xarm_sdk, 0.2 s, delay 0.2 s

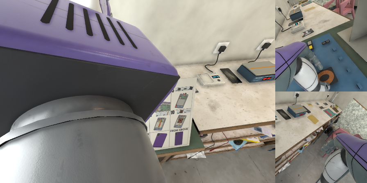R 355 -11 1254, 0 0 -100, 100 0 0, 96, tips 15 -12 123, 21 106 124, 4 106 125, -13 107 122. L 222 467 891, -3 -25 -97, -98 21 -2, 21, tips 15 -22 125, 16 -72 126, 6 -44 74, -10 -40 66. Base. Head 70 50. Camera 76 73 1384, 22 61 -76, 94 -34 0
right.set_servo_cartesian([355.0, -10.9, 1253.7, -179.9, -0.1, 90.1])
right.set_gripper_position(850)
right.move_thumb(14.9, -12.0, 123.1)
right.move_index(21.1, 105.6, 124.2)
right.move_middle(3.9, 106.2, 125.3)
right.move_ring(-12.5, 106.7, 121.6)
left.set_servo_cartesian([222.0, 467.3, 891.2, -178.8, -14.8, -102.2])
left.set_gripper_position(188)
left.move_thumb(15.0, -21.5, 124.6)
left.move_index(15.6, -71.9, 125.9)
left.move_middle(6.2, -43.6, 74.0)
left.move_ring(-10.0, -40.3, 66.0)
base.move(0.0, 0.0, 0.0)
head.move(70.2, 49.7)

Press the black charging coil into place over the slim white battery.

right.set_servo_cartesian([355.2, -11.0, 1253.4, -179.9, -0.1, 90.0])
left.set_servo_cartesian([222.0, 467.3, 886.0, -178.8, -14.8, -102.2])
left.set_gripper_position(160)
left.move_thumb(15.1, -24.0, 124.1)
left.move_index(15.1, -69.4, 125.4)
left.move_middle(6.2, -43.7, 74.2)
left.move_ring(-10.1, -40.6, 65.7)
base.move(0.0, -0.1, 0.0)
